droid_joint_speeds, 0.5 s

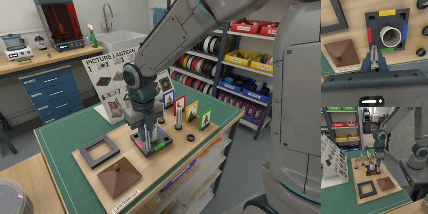R joints 7 12 27 122 -7 48 13, 435 117 98, 0 0 -100, 19 -98 0, 15. Torso joints 433. Camera 49 236 492, 75 -34 -57, -43 -90 -2

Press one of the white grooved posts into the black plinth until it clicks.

[0.00, 0.01, 0.00, 0.00, 0.01, 0.00, -0.01, 0.74, 0.001]
